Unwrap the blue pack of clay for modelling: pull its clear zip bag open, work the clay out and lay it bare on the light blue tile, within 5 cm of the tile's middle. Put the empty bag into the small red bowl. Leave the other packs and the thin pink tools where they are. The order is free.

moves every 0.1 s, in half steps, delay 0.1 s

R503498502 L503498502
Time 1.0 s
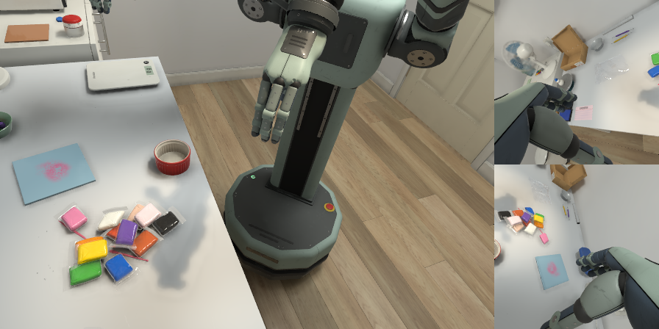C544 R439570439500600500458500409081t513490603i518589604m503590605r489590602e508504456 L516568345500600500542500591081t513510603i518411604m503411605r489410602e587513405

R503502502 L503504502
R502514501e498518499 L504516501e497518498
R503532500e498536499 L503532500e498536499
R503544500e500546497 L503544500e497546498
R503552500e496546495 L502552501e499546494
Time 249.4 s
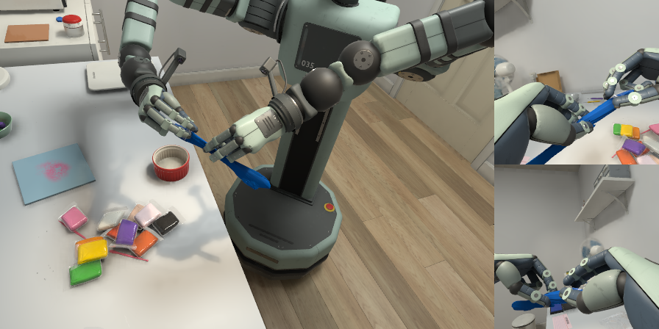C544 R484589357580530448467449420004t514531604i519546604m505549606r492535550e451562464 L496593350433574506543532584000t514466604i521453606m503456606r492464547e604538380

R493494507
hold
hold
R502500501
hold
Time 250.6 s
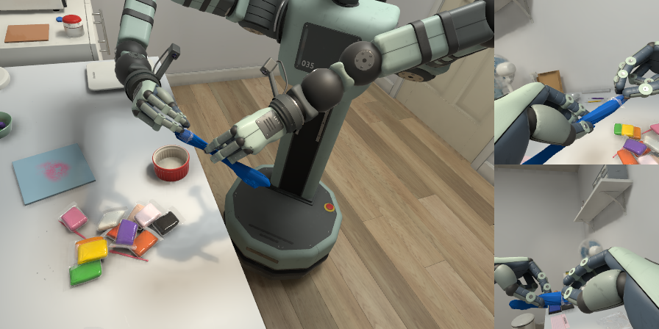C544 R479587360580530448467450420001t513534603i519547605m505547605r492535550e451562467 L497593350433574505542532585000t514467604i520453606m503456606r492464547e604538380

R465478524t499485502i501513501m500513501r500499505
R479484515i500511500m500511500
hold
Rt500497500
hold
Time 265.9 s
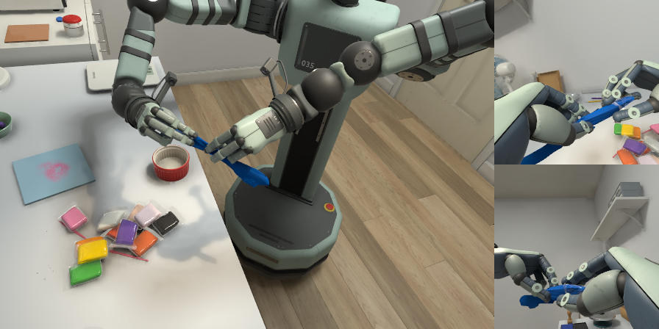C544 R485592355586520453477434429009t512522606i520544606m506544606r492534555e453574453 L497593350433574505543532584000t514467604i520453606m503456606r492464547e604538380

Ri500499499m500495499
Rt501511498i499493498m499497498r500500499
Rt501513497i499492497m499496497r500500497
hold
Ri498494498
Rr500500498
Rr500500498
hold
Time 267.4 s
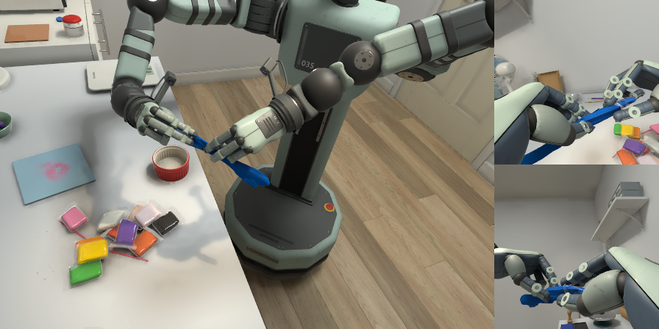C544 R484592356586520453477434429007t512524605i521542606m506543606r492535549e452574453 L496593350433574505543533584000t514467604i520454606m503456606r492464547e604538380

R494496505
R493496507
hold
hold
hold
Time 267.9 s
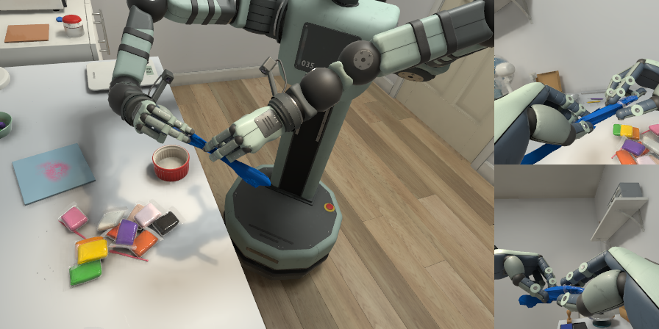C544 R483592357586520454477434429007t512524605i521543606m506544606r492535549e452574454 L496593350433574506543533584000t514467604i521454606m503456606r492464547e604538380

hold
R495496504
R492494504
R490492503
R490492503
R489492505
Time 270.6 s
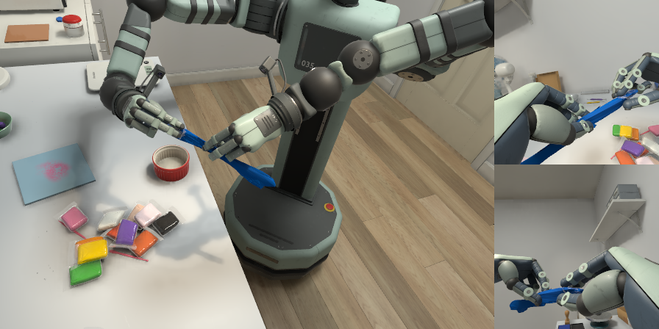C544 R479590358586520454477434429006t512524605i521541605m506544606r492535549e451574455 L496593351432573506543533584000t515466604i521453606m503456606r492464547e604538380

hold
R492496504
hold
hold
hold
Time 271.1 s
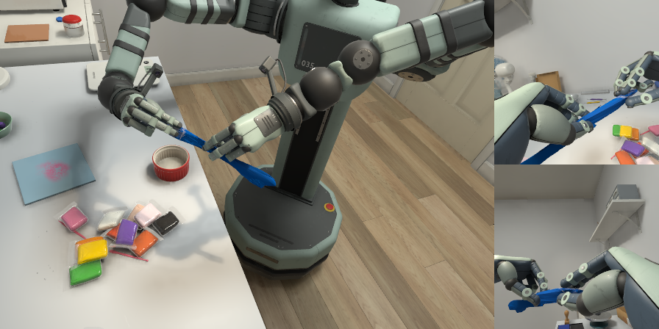C544 R478590358586520454477434429005t512525605i520541605m506545607r492535549e451574456 L496593350432574506543533584000t515466604i521453606m503456606r492464547e604538380

R494496505
R493494507
R493494507
R494496505
R495496504
R496496502
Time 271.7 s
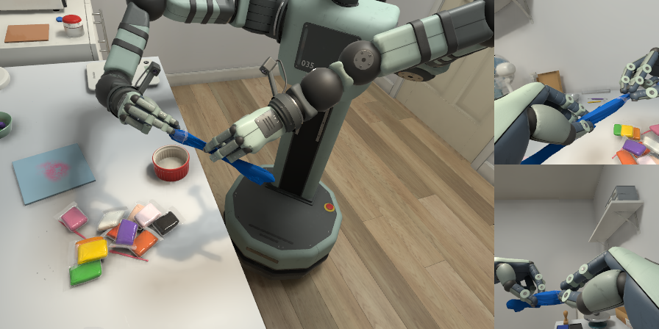C544 R476589359586520453477434429000t513531604i519538604m505541604r492535549e451574457 L497593350433574505542533585000t515466604i520453606m503456606r492464547e604538380

hold
R503498502
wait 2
R497498508
R491500516t500498501i501506502m500507502r500500501
R486500519t500486501i503519503m501516502r500499504
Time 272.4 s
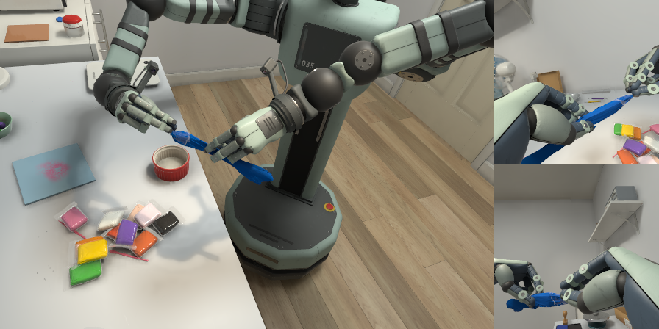C544 R475589360586520453477434429000t513531604i520538604m505540604r492535549e451574458 L497593350433574505542532585000t515466604i520453606m503456606r492464547e604538380

R487500518t500478501i501529502m500529501r500499505
R495500511t500480500i500526500m500523500
Rm499516499r500500503
Ri499508498
hold
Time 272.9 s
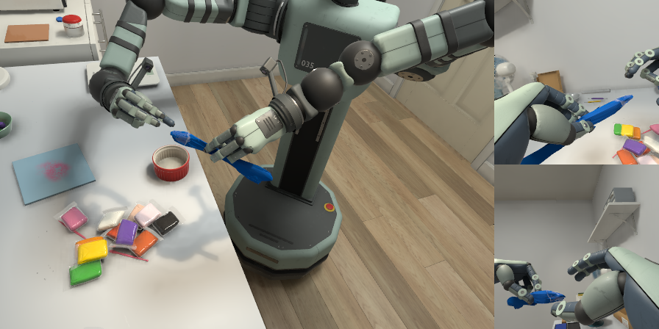C544 R472590363586520453477434429047t512509605i521569606m505569605r492534555e450575460 L497593350433574505543532584000t515466604i520453606m503456606r492464547e604538380

hold
Ri499501500
Rt500497500i498505500m500493498
Rt500490500i496511500m499478487
Rt500485500i495515499m499470472
Rt500485499i494514498m500474463
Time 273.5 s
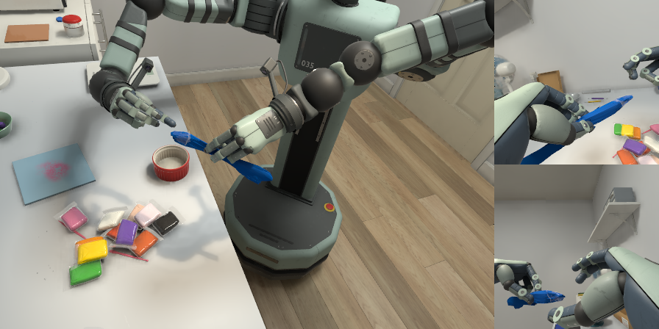C544 R472590363586520453477434429054t512499605i516581606m504549592r492534556e450575460 L497593350433574505542532584000t515466604i520453606m503456606r492464547e604538380

Ri496508498m501487472
Rm500496488
Rm501499495
Rm500500497
Rt500506501i500497501
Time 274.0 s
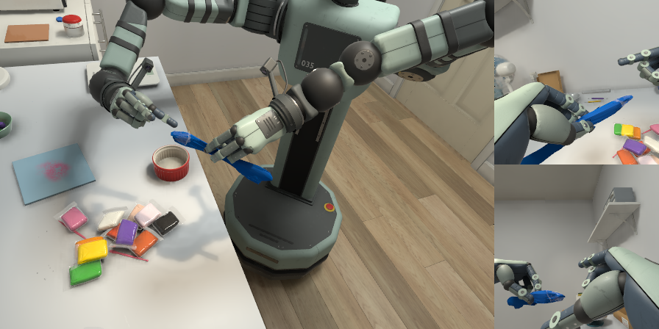C544 R472590363586520453477434429060t512490603i513589604m505536564r492534556e450575460 L497593350433574505543532584000t515466604i520453606m503456606r492464547e604538380

Rt500509499i500494502
Rt500511494i500491499
Rt500511489i500490494
Rt501511488i500490489
Rt501510492i500491488
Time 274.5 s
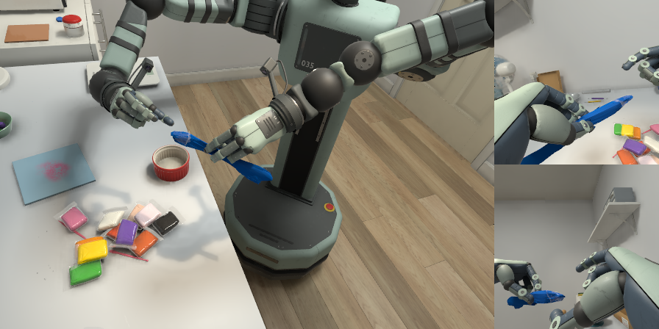C544 R472590363586520453477434429037t513506595i513575600m505537563r492534556e450575460 L497593350433574505543532584000t515466604i520453606m503456606r492464547e604538380

Rt501510496i501491492
Rt501510498i501490496
Rt500506499i501490499
Ri500495500
Rt500499500i501495500
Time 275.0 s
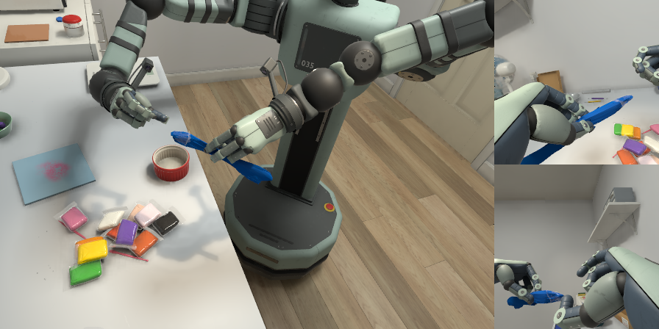C544 R472590363586520453477434429018t514518591i514561592m505537563r492534556e450575460 L497593350433574505543532584000t515466604i520453606m503456606r492464547e604538380

Rt500499500
Rt500501500i500498500
hold
Rt500502499i500497499m500500499r500500499
Rt500501500i500499500m501500500r500499500
Rt500501500i500498500
Rt501501500i500501500
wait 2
Rt500500501i500501501m499500500
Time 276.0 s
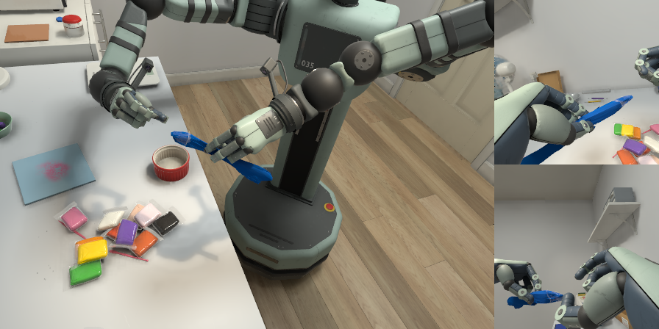C544 R472590363586520453477434429014t514521590i514558591m506536562r492533556e450575460 L497593350433574505542532584000t515466604i520453606m503456606r492464547e604538380

Rt500497505i500506507m499500506
Rt500487512i500517513m499505522
Rt501479513i503526511m499527538
Rt499474508i505524505m501545535
Rt499483502i502511500m504545521
Rt498490499i502503500m500525506
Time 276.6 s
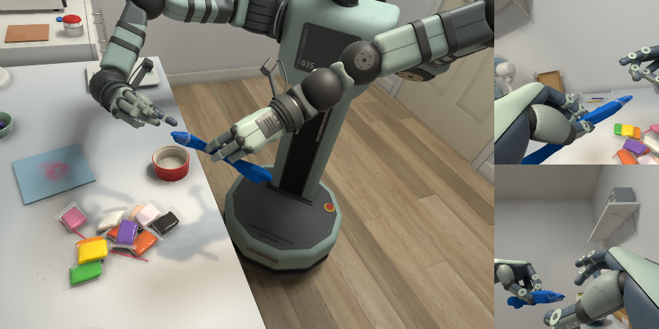C544 R472590363586520453477434429078t514493604i518588604m506579606r492533556e450575460 L497593350433574505542532584000t515466604i520453606m503456606r492464547e604538380

Rt499496499m500513500
Rt499497499i502499500m499508499
Rt500501500m499503499
Rt500507501i501494501m500495500
Rt500511501i500492501m500490500
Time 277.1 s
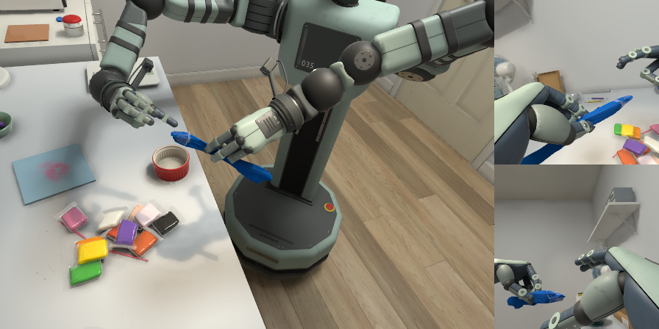C544 R472590363586520453477434429081t513493604i520586605m505586605r492533556e450575460 L497593350433574505543532584000t515466604i520453606m503456606r492464547e604538380

Rt500512501i500489501m500488500
Rt500512500i500489500m500488500
Rt500512500i500489500m500489500
Rt500512500i500489500m500489500
Rt500505500i500494500m500495500
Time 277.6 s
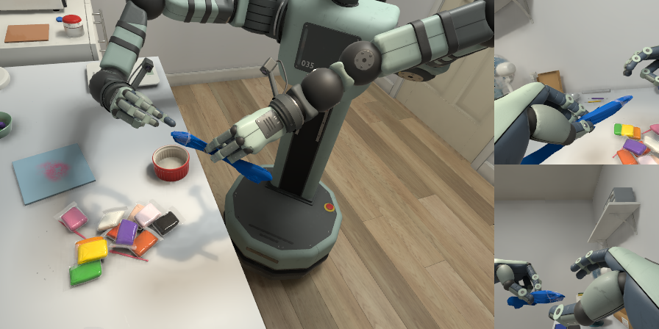C544 R472590363586520453477434429045t513511605i520569606m505568605r492533556e450575460 L497593350433574505543532584000t515466604i520453606m503456606r492464547e604538380

Rt500504500i500495500m500495500
Rt500499500i500499500m500499500
Rt500504499i500497499m500497499r500501499
Rt500501500i500498500m500499500r500501500
Ri500499500
Rt500505500i500497500m500497500r500500499
Rt500501500i500499500m500499500r500499500
hold
Ri500501500m500501500r500500501
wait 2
R516500494t500502500i500498500m500498500
R529504487t500505500i500495500m500495500
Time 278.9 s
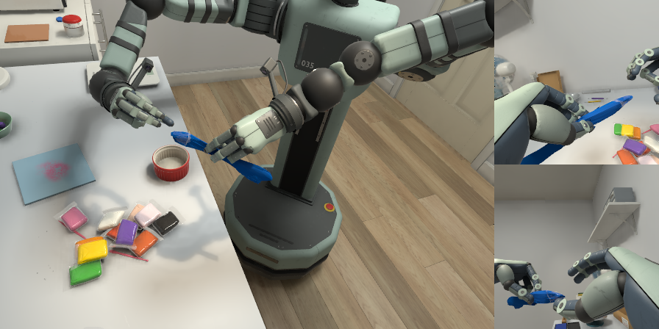C544 R472590363586520453477434429034t513516604i520563605m505562605r492534556e450574459 L497593350433574505543532584000t515466604i520453606m503456606r492464547e604538380

R537508482t500502500i500498500m500498500
R534508483t500505500i500498500m500498500r500500499
R534506483t500501500i500499500m500499500
R533506485t500502500
R523504492t500505499i500497500m500497500r500500498
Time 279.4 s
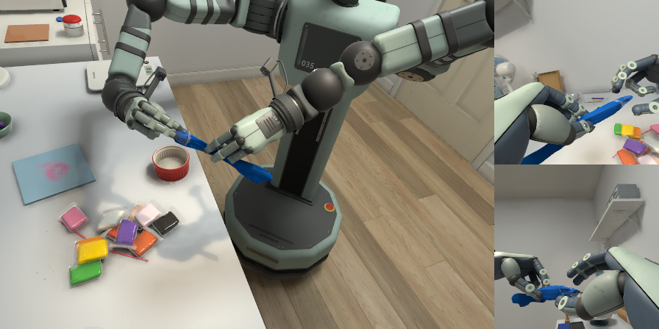C544 R481592358586520453477434429025t513521605i520559605m505559605r492534555e452574454 L497593350433574505542532585000t515466604i520453606m503456606r492464547e604538380

Rt499500500i500499500m500499500r500500501
Rr500500501
Rm500501500
Rt500499500
R504498498
R505500496
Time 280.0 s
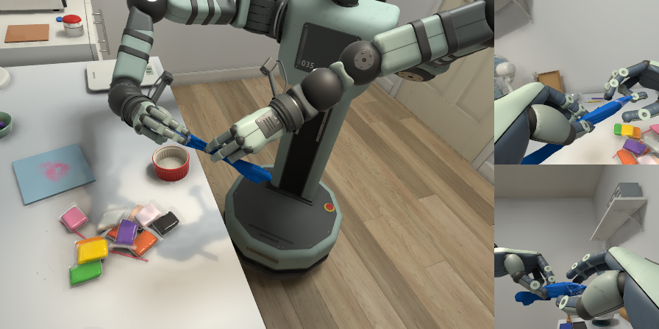C544 R482593357586520453477434429024t512521604i520557605m505558605r492534555e452574453 L497593350433574505543532584000t515466604i520453606m503456606r492464547e604538380

R505500496
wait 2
R503498502
Rt500502500i500499500m500499500
Rt500505500i500495500m500495500
hold
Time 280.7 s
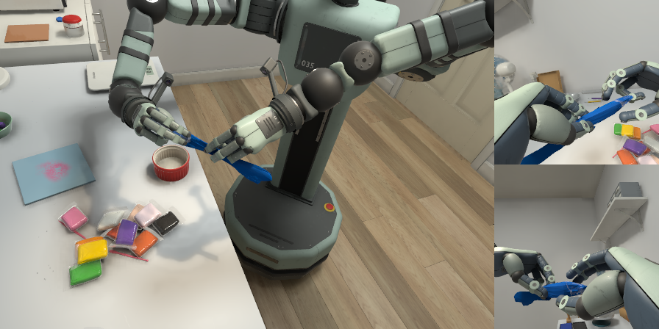C544 R483593356586520453477434429021t513523604i520556605m505556605r492534555e452575453 L497593350433574505542532584000t515466604i520453606m503456606r492464547e604538380

Rt500504500i500495500m500495500
Rt500504500i500495500m500495500
Rt500504500i500495500m500495500
Rt500504500i500495500m500495500
Rt500505500i500494500m500495500
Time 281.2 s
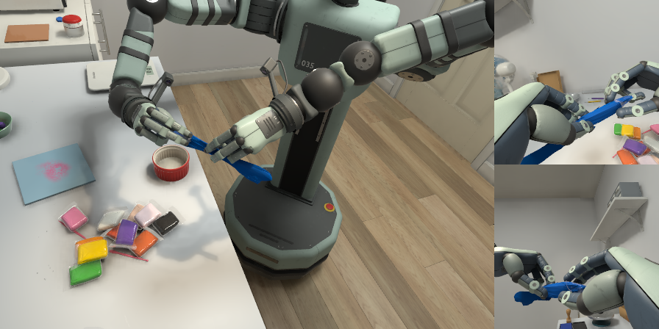C544 R483593356586520453477434429009t513527605i520550606m505549606r492534555e452575453 L497593350433574505543532584000t515466604i520453606m503456606r492464547e604538380

Rt500506500i499493500m500494500
Ri499492499m500494499
Rt500503499i499491498m500493499
Ri499494498m500492498
Rm499492498
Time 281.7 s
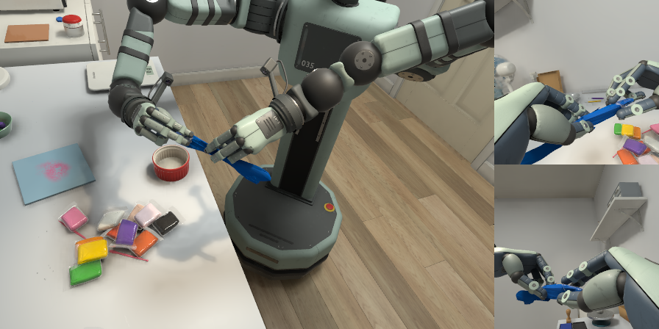C544 R483593356586520453477434429008t512524606i521544606m506545607r492534555e452575453 L497593350433574505543532584000t515466604i520454606m503456606r492464547e604538380

Rt501512497i498495498m499496497
Rt501515497r500500498
Ri499496499
Rr500500497
hold
Rr500500498
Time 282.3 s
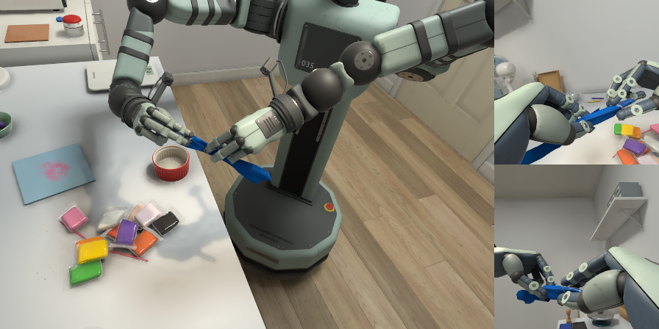C544 R483593356586520453477434429006t512526606i521544606m506545606r492534552e452575453 L497593350433574505543533584000t515466604i520454606m503456606r492464547e604538380

Rr500501498
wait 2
R503498502
R502498504
R500498503
R500498503
R500498503
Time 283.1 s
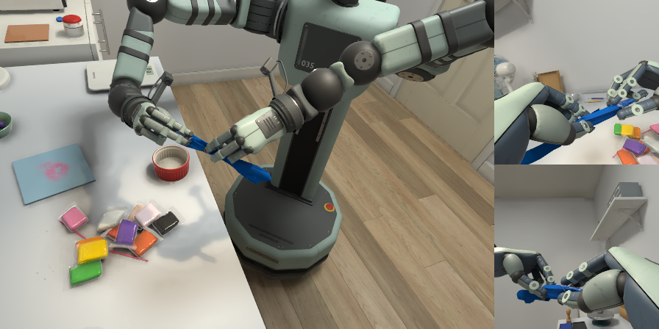C544 R482593356586520453477434429006t512526606i521544606m506546606r492535551e452575453 L497593350433574505543533584000t515466604i520454606m503456606r492464547e604538380

R499498504
R498496503
R499496504
hold
R500498503
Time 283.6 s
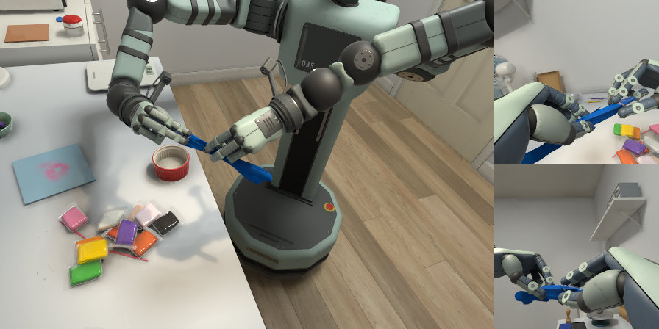C544 R482592357586520453477434429006t512526606i521544606m506546606r492535551e452574454 L496593350433574505543533584000t515466604i520454606m503456606r492464547e604538380

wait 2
R500498503
hold
R499498504
R499498504
R499496504
R498496503
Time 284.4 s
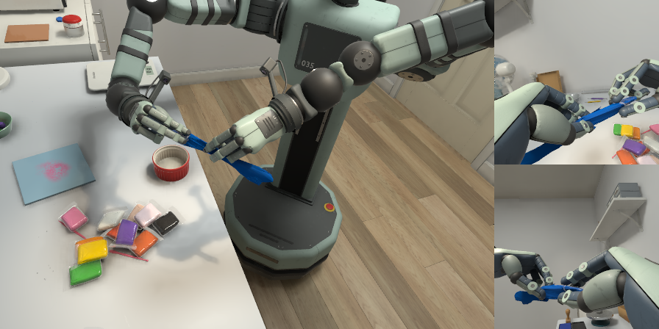C544 R481592357586520453477434429006t512526606i521544606m506546606r492535551e452574454 L496593350433574505543533584000t515466604i520454606m503456606r492464547e604538380

hold
R499498504
hold
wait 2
R498496503
hold
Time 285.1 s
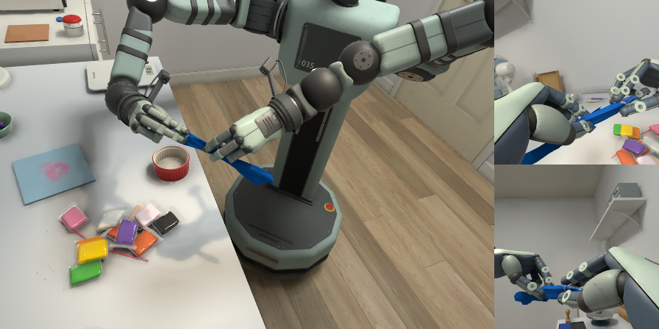C544 R481592357586520453477434429006t512526606i521544606m506546606r492535551e452574454 L496593350433574506543533584000t515466604i520454606m503456606r492464547e604538380

R496496505
hold
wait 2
R496496505
hold
R496496505
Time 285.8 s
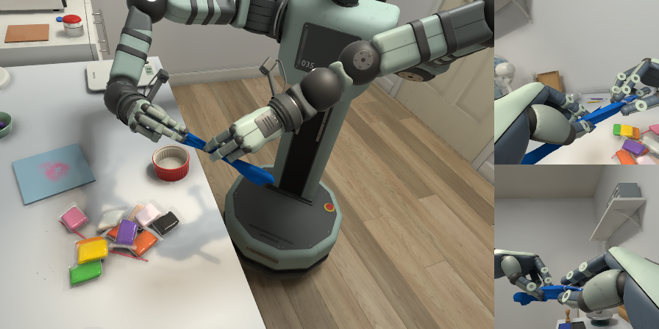C544 R480592358586520453477434429006t512527606i521544606m506546606r492535551e452574454 L496593350433574506543533584000t515466604i521454606m503456606r492464547e604538380

R496496505
R495496506
hold
R496496505
hold
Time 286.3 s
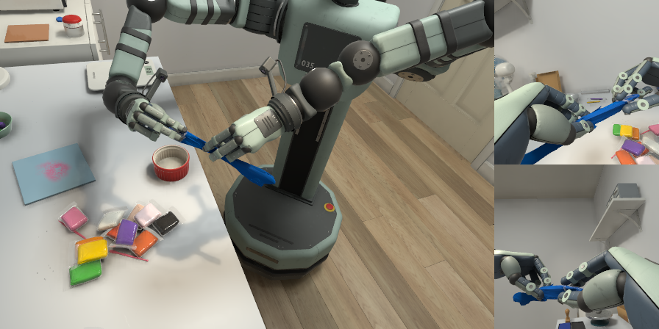C544 R480592358586520454477434429006t512527606i521544606m506546606r492535551e452574455 L496593350433574506543533584000t515466604i521454606m503456606r492464547e604538380

hold
R504498501e499508502
R510500497
R514502495
R516502494
R512500497
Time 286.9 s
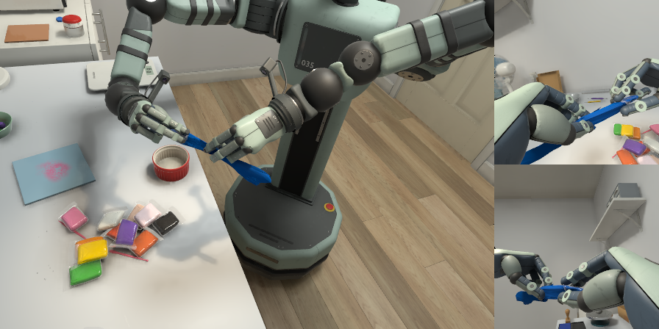C544 R482593357586520453477434429006t512527606i521544606m506545606r492535551e452575454 L497593350433574505542532585000t515466604i520454606m503456606r492464547e604538380

R507498500
hold
hold
Li497514494
Lt500483492i498509496m501507494r500501502
Lt498499498i499498499m501496498r500502505
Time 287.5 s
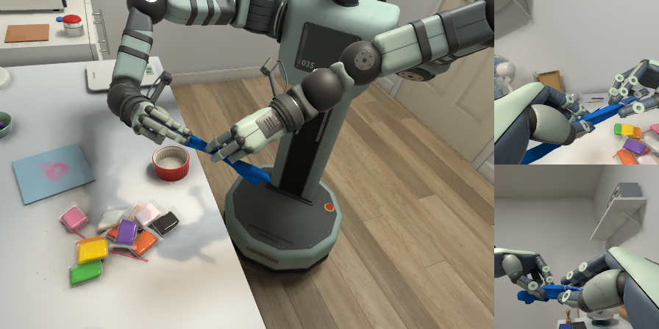C544 R482592356586520453477434429006t512527606i521544606m506545606r492535551e452575454 L497593350433574505543533584000t515467604i522454606m504456606r492464547e604538380

Lt497510500i499490500m502489499r500501506
Lt497511500i499490499m501489499r500502507
Lt498511500m501490500r500501504
Lt499506500m500496500r500501503
Lt500501500i500499500m500500501
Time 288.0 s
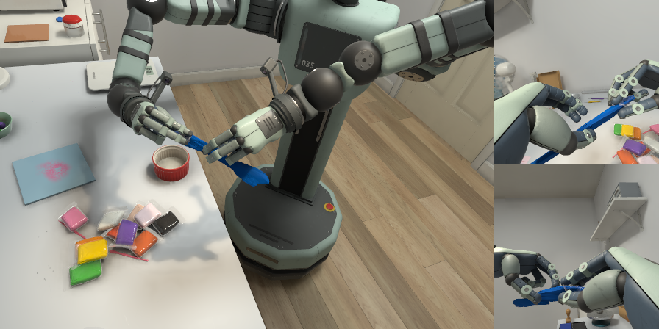C544 R482593357586520453477434429005t511527606i521543606m506545606r492535551e452575454 L497593350433574505542533584023t512479604i520444605m505442605r492466555e604538380

hold
Lm500501500
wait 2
L498498506488498506500
L492500511476496512500
L489500512474494516500
L489500512474494516500
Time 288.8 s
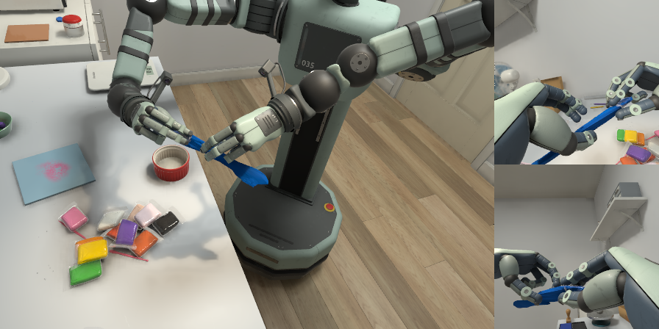C544 R482592357586520453477434429005t511527606i521543606m506545606r492535551e452575454 L495593351429570496539544581022t512478604i520443605m505444605r492467556e602538380

L489502512472494515500
L489500512475494514500
L494500508484496508500
hold
L504498501499500502500
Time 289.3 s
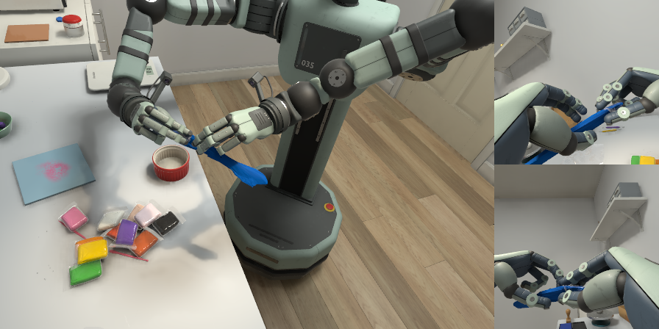C544 R482593357586520453477434429005t511527606i521543606m506545606r492535551e452575454 L492593353423560480530562572022t512478604i520443605m505444605r492467556e596540381

hold
hold
L502500501t500499500m500501500
L500502503t500496500i500504500m500505500
hold
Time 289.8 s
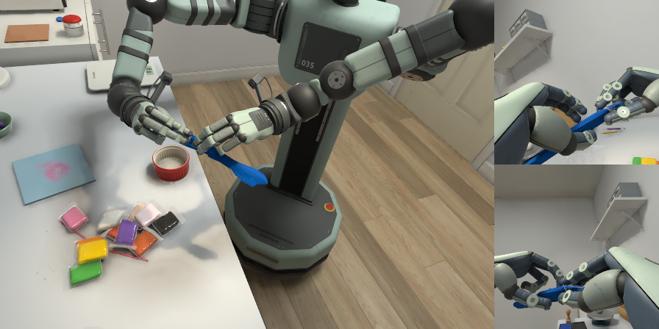C544 R482592357586520453477434429005t511527606i521543606m506545606r492535551e452575454 L492593353422560480529563572020t512477604i520444605m505445605r492467556e596540380

L503500502t500496500m500505500
Lt500496500i500504500m500505500
Li500504500m500505500
Lt500496500i500504500m500505500
Lt500496500i500504500m500505500
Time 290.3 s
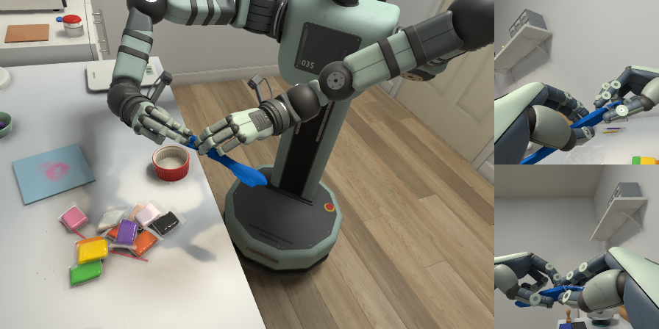C544 R482592356586520453477434429005t511527606i521543606m506545606r492535551e452575454 L492594353422560480529563572007t512472605i520451605m505453606r492467556e596540380

Lt500495500i500504500m500505500
Lt500494500i500504501m500506500
Lt500493499i500505500m500507499
Lt500497499i499507499m500507498
Li499508498m499505498
Lm499503498
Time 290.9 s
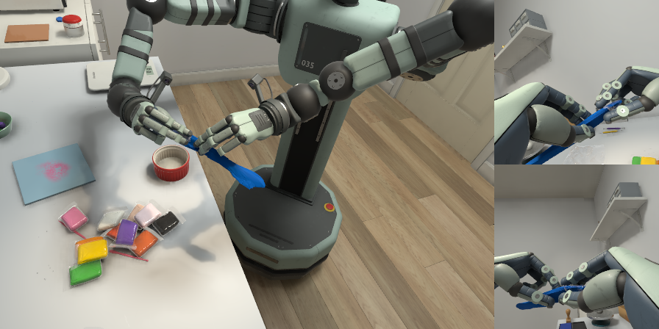C544 R482593357586520453477434429005t511527606i521543606m506545606r492535551e452575454 L492593353422560480529563572004t512473606i521455606m506457607r492467556e596540380

Lt501486496i498505498m499507497r500500499
Lt502476492i497509496m499510494r500500498
Lt503468486i496513494m498514492r500500497
hold
Lt503472487m499513492r500500498
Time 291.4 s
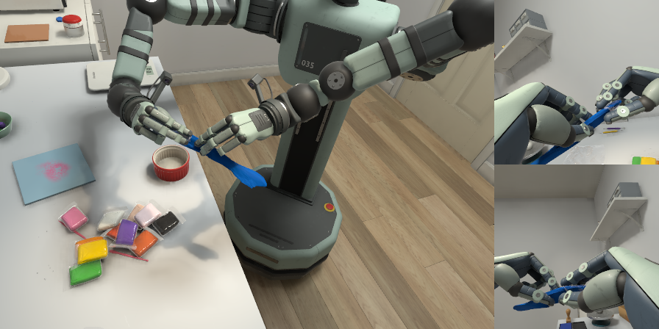C544 R482593357586520453477434429005t510527606i521542606m506545606r492535551e452575454 L492593353422560480529563572000t513469605i523458605m505459606r492466553e596540380

Li494510495r500500498
Lt503472487r500500498
Rt503509497i499498499m500497498r500500501 Li494511495r500500498
Rt503504498i500506501m500503499r500499502 Lr500500498
Rt502498499i500511500m500508499r500499504 Lr500500498
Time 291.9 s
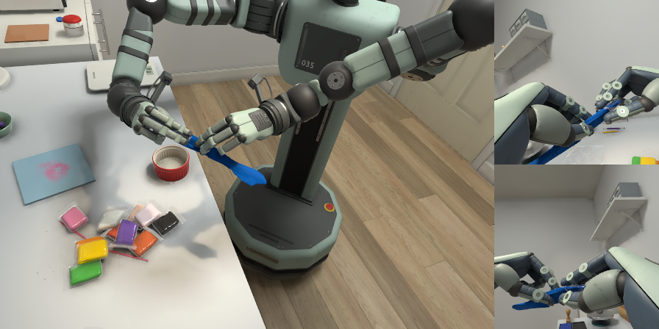C544 R482593356586520453477434429007t510526605i520544606m506548606r492534552e452575454 L492594353422560480529562572000t513469605i519457606m505459606r492466550e596540380

Rt502497499i500513500m499509499r500499504 Li497513494r500499498
Rt502496499i499511499m499508499
Rt501497500i500506499m500504500 Lr500499499
Rt501499500 Lr500499499
hold
hold
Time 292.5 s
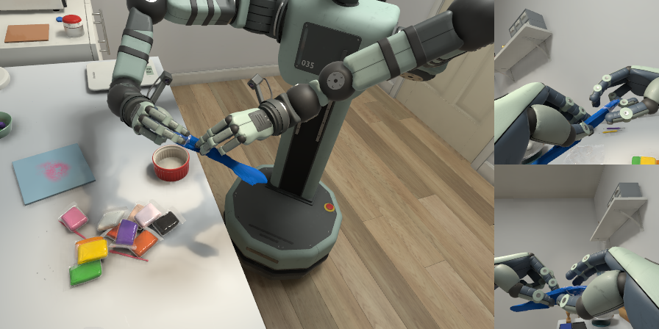C544 R482592356586520453477434429020t513523604i520556605m505556605r492534555e452575454 L492594353422560480529562572000t513469605i519457606m505459606r492464547e596540380

Rm500499500 Lr500499499
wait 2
R506502499495498504500t500501500i500499500m500499500
R508504499487498508500t500504499r500500499
R511506498484498508500t500501500r500501500
R511504498484496508500t500502500i499499500m500499500r500500499
R508502499t500502500i499499500r500500498
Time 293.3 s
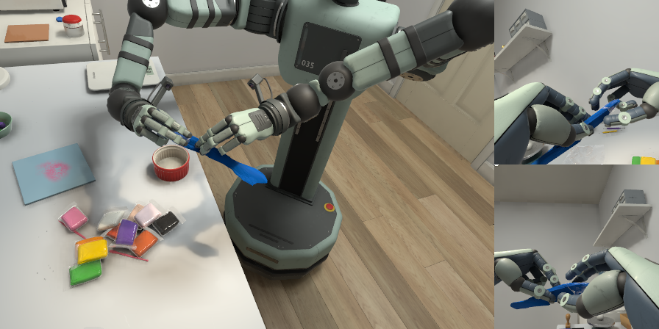C544 R484594356586520453483425436017t513525604i520555605m505555605r492534555e453579450 L492594353422560480529562572000t513469605i519457606m505459606r492464547e596540380

Rt500499500r500500501
Rr500500501
Ri501500500m500501500
R503498502
Rt500502500i500498500m500497500
Rt500504500i500496500m500496500
Ri500496500m500496500
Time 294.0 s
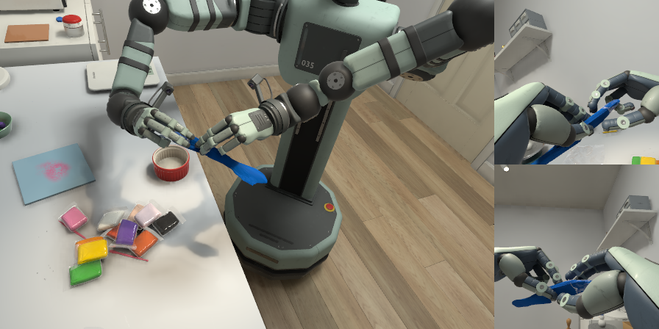C544 R484594356586520454483425436016t513525604i520553605m505553605r492534555e453579450 L492594353422560480529562572000t513469605i519457606m505459606r492464547e596540380

Rt500504500i500496500m500496500
Rt500503500i500495500m500496500
Rt500504500i500495500m500495500
Rt500504500i500495500m500495500
Rt500505500i500494500m500495500
